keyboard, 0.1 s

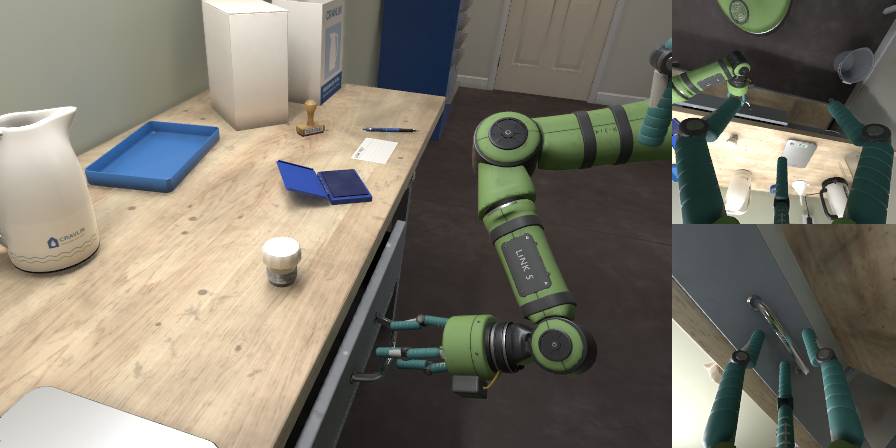R 108 532 531, -78 46 42, 44 88 -15, 51. L 253 112 281, 0 100 0, 39 0 -92, 102. Camera 594, 2 52 85, 100 -4 0

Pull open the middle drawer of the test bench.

R> a2 f1 w1
